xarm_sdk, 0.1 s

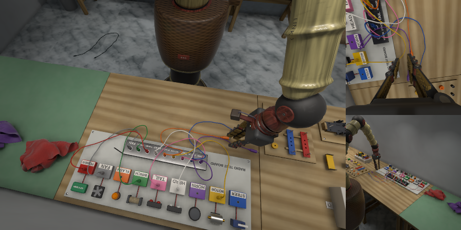R 619 251 112, -1 -15 -99, -99 13 0, 24. Base. Camera 817 70 680, -41 -9 -91, -18 98 -1
arm.set_servo_cartesian([619.0, 251.0, 111.7, -179.8, -8.4, -97.5])
arm.set_gripper_position(155)
base.move(0.0, 0.0, 0.0)

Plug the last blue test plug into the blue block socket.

arm.set_servo_cartesian([596.7, 308.6, 96.8, -179.9, -3.5, -99.0])
